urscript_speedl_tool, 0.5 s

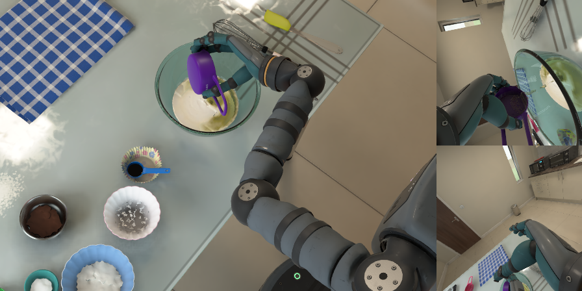R 242 905 765, -89 45 -4, -4 0 100, 96, tips 15 -12 123, 21 106 124, 4 106 125, -13 107 122, -28 104 102. L 91 1250 698, -86 49 -17, 17 -3 -98, 79, tips 15 0 125, 21 -97 125, 3 -91 125, -12 -89 122, -27 -90 109. Camera 1401, 9 91 40, 100 -9 0

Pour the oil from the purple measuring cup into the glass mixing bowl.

speedl(in_tool([0.000, 0.000, 0.000, 0.00, 0.00, 0.00]), a=5) # right
rq_move(0) # right
set_thumb([0.000, 0.000, 0.000]) # right
set_index([0.000, 0.000, 0.000]) # right
set_middle([0.000, 0.000, 0.000]) # right
set_ring([0.000, 0.000, 0.000]) # right
set_little([0.000, 0.000, 0.000]) # right
speedl(in_tool([0.012, -0.005, -0.020, -0.04, -0.50, 0.06]), a=5) # left
rq_move(85) # left
set_thumb([0.000, 0.000, 0.000]) # left
set_index([0.000, 0.000, 0.000]) # left
set_middle([0.000, 0.000, 0.000]) # left
set_ring([0.000, 0.000, 0.000]) # left
set_little([0.000, 0.000, 0.000]) # left
